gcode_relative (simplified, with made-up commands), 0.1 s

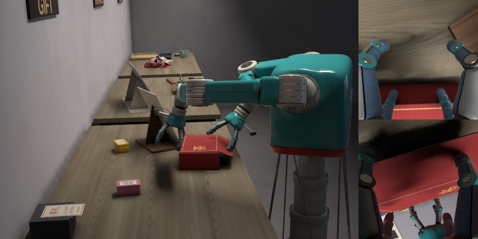R 370 -58 84, 55 33 -77, 45 66 60, 126, tips 0 -80 119, 73 0 123, 0 73 123, -73 0 123. L 568 4 78, 31 8 -95, 82 -52 22, 109, tips 0 61 123, 62 0 124, 0 -61 124, -55 0 124. Base. Camera -160 1715 665, 36 -90 -26, -93 -36 -3

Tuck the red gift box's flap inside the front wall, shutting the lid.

T1 G91 G1 X4.5 Y0.9 Z6.7 A0.1 B1.6 C0.9 S126.1
T1 M100 (thumb) 0.0 2.4 0.0
T2 G91 G1 X0.0 Y0.0 Z0.0 A0.0 B0.0 C0.0 S109.6
T2 M100 (ring) -1.4 0.0 -0.8
